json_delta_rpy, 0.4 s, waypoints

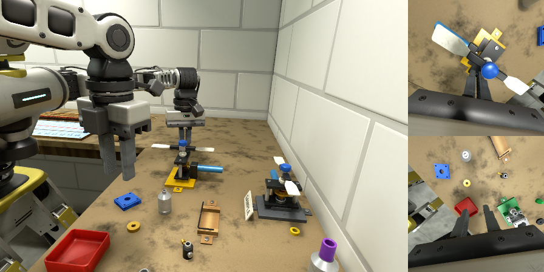R 393 -188 1021, 0 0 -100, 91 -41 0, 32. L 464 121 939, 0 -3 -100, -95 -31 1, 5. Base. Camera 553 -536 1210, -5 94 -33, 100 6 3

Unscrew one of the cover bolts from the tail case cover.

{"right": {"position": {"x": 0.7, "y": -0.2, "z": -0.7}, "rotation": {"roll": 0.1, "pitch": 0.0, "yaw": 0.9}}, "left": {"position": {"x": -0.4, "y": -1.5, "z": -2.1}, "rotation": {"roll": -3.6, "pitch": 0.1, "yaw": -2.0}, "grip": 0.18}, "base": {"forward": -0.3, "left": 0.0, "turn_left": 0.0}}
